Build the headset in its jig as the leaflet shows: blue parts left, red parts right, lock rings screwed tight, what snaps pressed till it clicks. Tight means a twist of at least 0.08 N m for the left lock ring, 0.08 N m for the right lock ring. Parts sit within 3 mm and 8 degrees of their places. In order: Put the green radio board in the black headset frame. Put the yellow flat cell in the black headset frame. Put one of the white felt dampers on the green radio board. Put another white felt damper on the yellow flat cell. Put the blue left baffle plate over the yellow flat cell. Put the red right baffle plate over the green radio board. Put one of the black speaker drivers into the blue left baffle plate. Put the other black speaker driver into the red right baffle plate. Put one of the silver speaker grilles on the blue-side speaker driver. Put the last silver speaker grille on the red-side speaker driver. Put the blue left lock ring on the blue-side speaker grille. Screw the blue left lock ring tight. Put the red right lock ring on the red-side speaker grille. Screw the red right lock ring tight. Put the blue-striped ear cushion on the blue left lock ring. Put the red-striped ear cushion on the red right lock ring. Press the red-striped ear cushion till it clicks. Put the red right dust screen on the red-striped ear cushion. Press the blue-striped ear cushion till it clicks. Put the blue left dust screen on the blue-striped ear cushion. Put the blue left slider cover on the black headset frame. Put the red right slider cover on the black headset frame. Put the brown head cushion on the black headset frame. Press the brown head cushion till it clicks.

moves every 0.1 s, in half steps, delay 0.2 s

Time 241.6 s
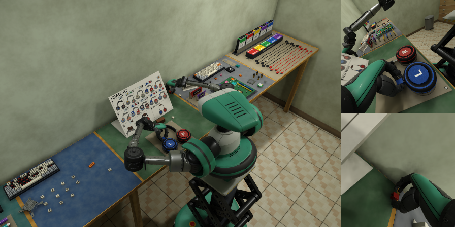C544 R498853676493597522431479569028t515525624i524568625m506568625r490540566l479539560e590796605 L486844549519597486428504430012t515467625i523441625m506440625r490457556l478459551e451780460

L502508500
L500506500
L498504502
L496502503
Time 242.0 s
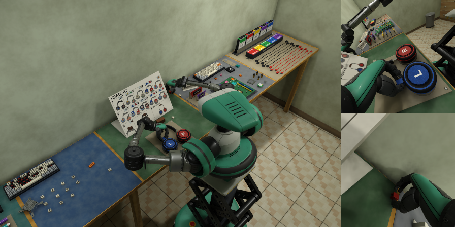C544 R498853676493597522431479569028t515525624i524568625m506568625r490540566l479539560e590796605 L486846549517597484429501429012t515467625i523441625m506440625r490457556l478459551e451780461

L498504502
L500506500
L500508500
L500510498
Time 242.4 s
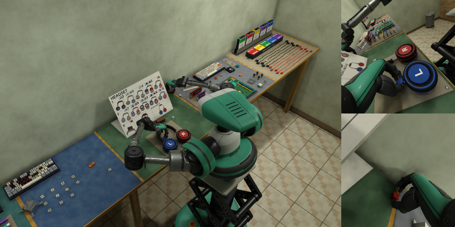C544 R498853676493597522431479569028t515525624i524568625m506568625r490540566l479539560e590796605 L486847549517597484429501429012t515467625i523441625m506440625r490457556l478459551e451780462

L502510498e500496502
L502510500
L502506500
L502506500t501490498i500504499
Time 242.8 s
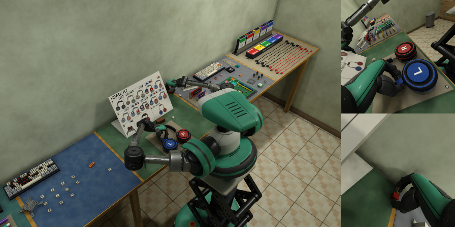C544 R498853676493597522431479569028t515525624i524568625m506568625r490540566l479539560e590795605 L486849549517597484429501429012t515467625i523441625m506440625r490457556l478459551e451780462

hold
hold
L500500500
hold
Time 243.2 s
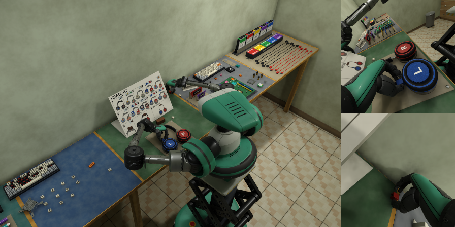C544 R498853676493597522431479569028t515525624i524568625m506568625r490540566l479539560e590796604 L486849549517597484429501429012t515468625i524441625m506440625r490457556l478459551e451780462

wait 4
L502502498t502482494i499507498m499506498r500500501
L502508498t503471488i497513495m499511495l500500501
L502514500t505462481i496518493m499516492
L500518500i496518492
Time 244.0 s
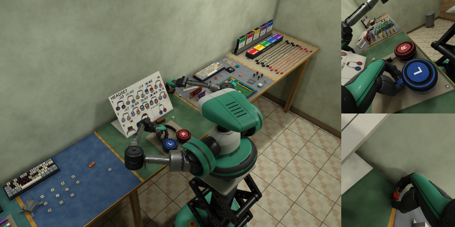C544 R498853676493597522431479569028t515525624i524568625m506568625r490540566l479539560e590796605 L486850549517597484430501429010t515466625i524441626m506440625r490458557l478459552e451780462

L500522500t505462481i497518492m499517492r500499499l500500499
L502526500t505463481
L502528500i497519492
L500532500
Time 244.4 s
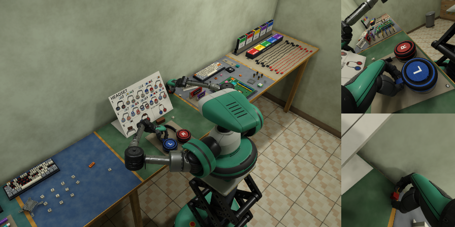C544 R498852675493597522431479569028t515525624i524568625m506568625r490540566l479539560e590795604 L486850549517597485430501429009t515466625i524442625m505441624r490457556l478458551e451781462

hold
L500532498
hold
L500532498
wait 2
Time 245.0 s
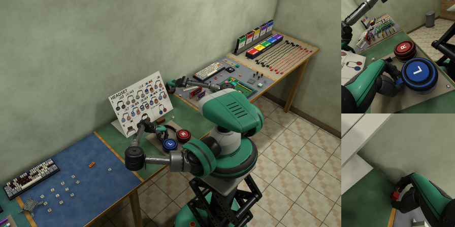C544 R498852675493597522431479569028t515525624i524568625m506568625r490540566l479539560e590796604 L486851549517597485429501429009t515467624i524443625m504442623r490457556l478459551e451781462

R496504503t500504500i500495500m500496500 L500524498t503475491i498510496m501509496
R496508503t500505500m500495500 L500516498t500496499i500502500m500502500
Ri500494500m500495500 L500510498t500501500i500499500m500499500
Rt500504500i500494500m500495500 L500504498t500501500i500499500m499499500
Rt500504500i500494500m500495500 L500498498t500501500i500498500m499498500
Rt500504500i500494500m500495500 L500496500t500502500i500498500m500498500
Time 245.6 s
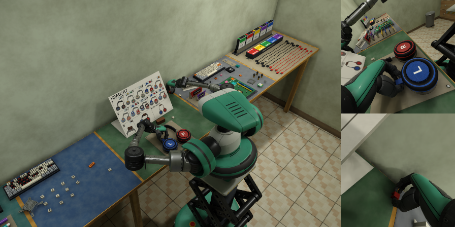C544 R498853676493597522431479569018t515529624i524562626m506563625r490540566l479539560e590796605 L486851549517597484429501429013t515469625i524442625m505441624r490457556l478459551e451782462

Rt500499500i500499500m500497500 L500496500t500506499i500492499m500493500r500502502l501501502
Rt500505499i499498499m500499499 Lt500505500i500493500m501492501r500501503l501502503
Rt501510497i499496498m500498498r500500497l500500497 L500494500t501503500m501495501r500502507l501502505
Rt501511497l501500497 L500488500t501500500l500501503
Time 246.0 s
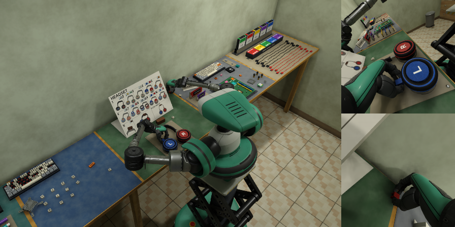C544 R498853676493597522431479569014t515530625i524558626m506560626r490540566l479539560e590796604 L486851549517597484429501429022t514473624i524437625m504436624r490458557l478459552e451781462

R500498500i499495498m500496498r500500497 L500470500m501501500r500500504
R500492500r500500497l501501498 L500456500500498502500t500499500r500500502l500500502
R500476500l500500498 L498450502502486502500r500500502
R502460498m499496499r500500497l500500498 L495454505503468504500e503470465
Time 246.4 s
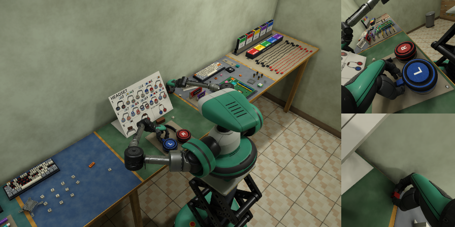C544 R498853676493597522431479569012t515532624i524558625m507560625r490540563l479539557e590796604 L486846549517597484430501429026t515474624i524433625m506433625r490459563l478461556e451780461

R501436494500498500500r500500497l500500498 L489464508505446507500l501500502e506466458
R501418485500494500500 L486474511506432511500r500501501
R503410473500490500500r500501497l500501498 L486482513504426511500
R503408461500484500500 L489484516504424511500l500500501
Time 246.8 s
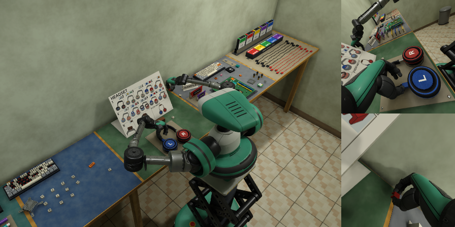C544 R498843675492597522430479568012t515532624i523558625m506560625r490540559l479540554e593791606 L484838551516598491452500412025t515474624i524433625m506433625r490459565l479461558e452774453

R504422446500478500500 L491486516500426512500e506474497
R506436434500472500500r499501499l500501498 L489486516498426513500e501490514
R505458418500466498500e551482502 L485486517498424513500e498492531
R506478401498458498500e553490500 L485486519498424513500e501482549
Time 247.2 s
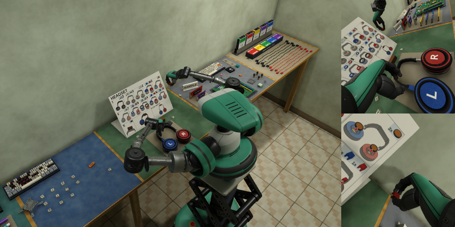C544 R498826666489597521422479559012t515532624i523558625m506560625r490541557l479541552e602786607 L481835554510600499502499400025t515474624i524433625m506433625r490460566l479461560e453768451

R505492389498454500500i500495499r500501499e555498498 L487486517498436511500e504474554
R509502384498452500500e547506499 L492492512497452507500
R506504383498450498500e540506496 L495494507497472505500
R506504383498450498500
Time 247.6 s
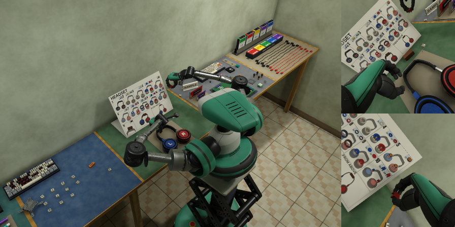C544 R499821645484597518408479534012t515532624i524558626m506560625r490542556l478541551e613784607 L478832558502600501549500413025t515474624i524433625m506433625r490460566l479461560e454765460

R504500381498450500500
R506504381498450498500
R506502383498450498500 L500500500500500500500
R506502383498450498500 L500500500
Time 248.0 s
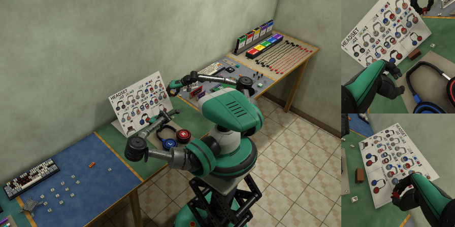C544 R501821621479597511402479501012t515532624i524558626m506560625r490542556l478542551e618786606 L477832558500600500556500417025t515474624i524433625m506433625r490460566l479461560e454764462

R504502383498450500500e494504501
R504502383498450500500e488504502
R505512387498454500500e486510503
R505526395498456498500e478516502
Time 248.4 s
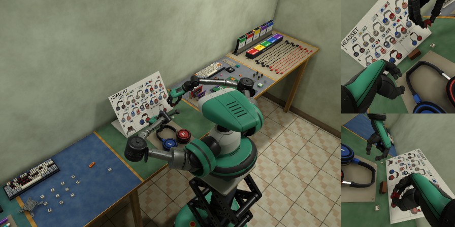C544 R502821597477597504408479467012t515532624i524558626m506560625r490542556l478542551e618787606 L477832558501600500556500417025t515474624i524433625m506433625r490460566l479461560e454764462

R503546410498462498500
R502566426498468500500
R502568447500478500500
R502552465500486500500
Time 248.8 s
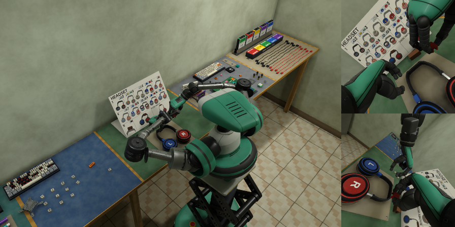C544 R503828576477597496421479442012t515532624i524558626m506560625r490542556l478542551e614792607 L477832558500600500556500417025t515474624i524433625m506433625r490460566l479461560e454764462

R501528482500492500500
R500512492
hold
hold
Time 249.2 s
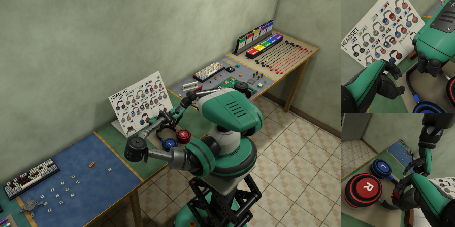C544 R503837570478597494427479435012t515532624i524558626m506560625r490542556l478542551e612795606 L477832558501600500556500417025t515474624i524433625m506433625r490460566l479461560e454764462

hold
hold
hold
R500500502
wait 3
R507502497502500498500
R513506493505500495500
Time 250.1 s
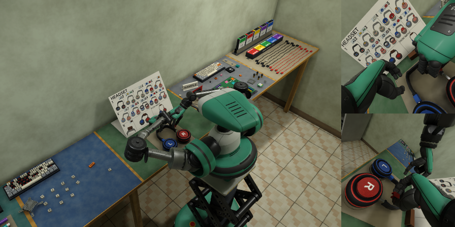C544 R503837570478597494427479435012t515532624i524558626m506560625r490542556l478542551e612795606 L477832558501600500556500417025t515474624i524433625m506433625r490460566l479461560e454764462

R520510490507502495500
R522514488509502494500
R519520490
R511522494504500497500
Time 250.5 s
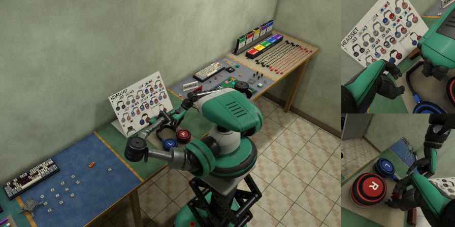C544 R507840568481598499426485435012t515532624i524558626m506560625r490542556l478542551e614794606 L477832558501600500556500417025t515474624i524433625m506433625r490460566l479461560e454764462

R505520495e500498500
R502514498i498494498r500501500
R500506498
hold
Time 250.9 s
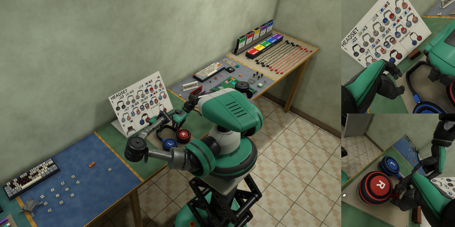C544 R508843567482598500426487434012t515532624i524558626m506560625r490543556l478542551e614794606 L477832558501600500556500417025t515474624i524433625m506433625r490460566l479461560e454764462

R500500500
hold
R500500500
R500504498500502500500
R498508498500504500500
R498508498
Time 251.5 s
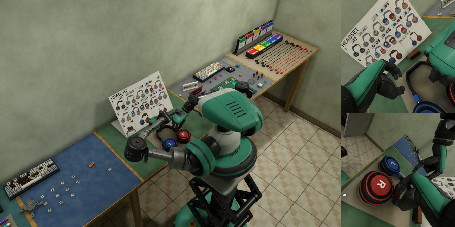C544 R508844567482598500426487435012t515532624i523558626m506560625r490543556l478542551e614795606 L477832558501600500556500417025t515474624i524433625m506433625r490460566l479461560e454764462

R500508500
R498506502
R497502505
R496502503
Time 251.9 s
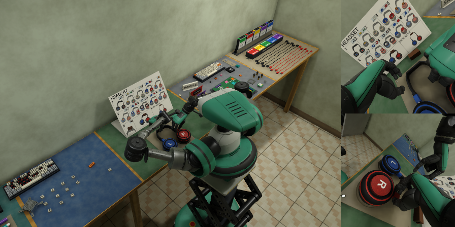C544 R508846567482598501424487436012t515532624i523558626m506560625r490543556l478542551e614795606 L477832558501600500556500417025t515474624i524433625m506433625r490460566l479461560e454764462

R498504500
R500508500
R500510500
R502510500
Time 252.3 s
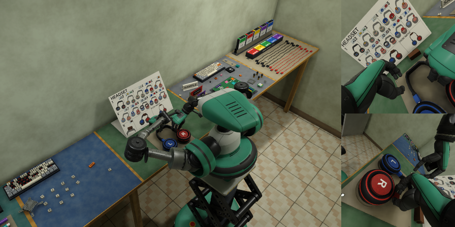C544 R507847568482598501424487436012t515532624i523558626m506560625r490543556l478542551e614796606 L477832558500600500556500417025t515474624i524433625m506433625r490460566l479461560e454764462

R502508498
R502508498
R500506498
R500504500
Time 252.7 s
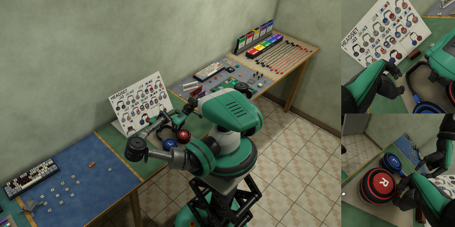C544 R508849567482598501424487436012t515532624i523558626m506559625r490543556l478542551e614796606 L477832558501600500556500417025t515474624i524433625m506433625r490460566l479461560e454764462

hold
hold
R500504500t501519494i499491497m500493498r500499501l500500501
R500510500t503530487i498485493m500488494
